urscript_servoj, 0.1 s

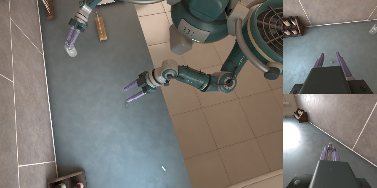R joints 8 71 -59 36 39 55 50, 337 -559 86, 94 5 -34, 5 -100 -1, 14. L joints 69 5 -70 85 47 -68 29, 443 -111 204, 47 -47 -74, -71 -71 0, 40. Torso joints 692. Camera 647 17 931, -30 -10 -95, -50 86 7
servoj([0.1356, 1.2332, -1.0224, 0.6198, 0.6873, 0.9540, 0.8804]) # right
rq_move(212) # right
servoj([1.2114, 0.0915, -1.2191, 1.4810, 0.8260, -1.1846, 0.5077]) # left
rq_move(128) # left
set_torso([0.692])

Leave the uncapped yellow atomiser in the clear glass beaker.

servoj([0.1358, 1.2329, -1.0235, 0.6227, 0.6859, 0.9464, 0.8754]) # right
rq_move(148) # right
servoj([1.2118, 0.0926, -1.2188, 1.4826, 0.8267, -1.1859, 0.5078]) # left
